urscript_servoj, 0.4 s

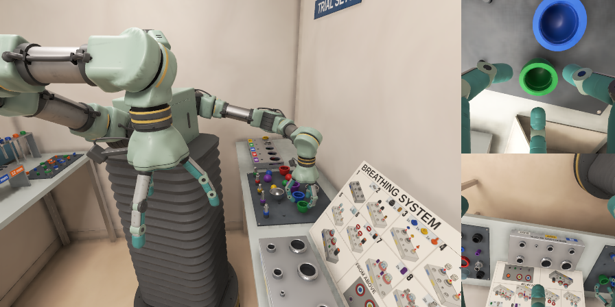R joints 5 121 3 110 -91 105 76, 330 -463 336, 0 0 -100, 0 100 0, 142, tips 0 -82 147, 71 41 147, -71 41 147. L joints 75 13 -81 76 -143 112 91, 556 41 57, 0 0 -100, 40 92 0, 58, tips 0 37 147, 33 -19 147, -31 -18 146. Torso joints 365. Base. Camera 558 -761 583, -31 87 -39, 95 31 -5
servoj([0.0842, 2.1147, 0.0542, 1.9285, -1.5868, 1.8260, 1.3291]) # right
rq_move(0) # right
set_thumb([0.000, -0.082, 0.147]) # right
set_index([0.071, 0.041, 0.147]) # right
set_middle([-0.071, 0.041, 0.147]) # right
servoj([1.3095, 0.2314, -1.4050, 1.3214, -2.4884, 1.9598, 1.5872]) # left
rq_move(151) # left
set_thumb([0.000, 0.037, 0.147]) # left
set_index([0.033, -0.019, 0.147]) # left
set_middle([-0.031, -0.018, 0.146]) # left
set_torso([0.365])
set_base([0.000, 0.000, 0.0000])

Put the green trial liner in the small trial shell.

servoj([1.2766, 0.2264, -1.4082, 1.3034, -2.5013, 1.9242, 1.5928]) # left
set_thumb([0.000, 0.037, 0.146]) # left
set_index([0.032, -0.019, 0.147]) # left
set_base([0.000, 0.000, -0.0002])
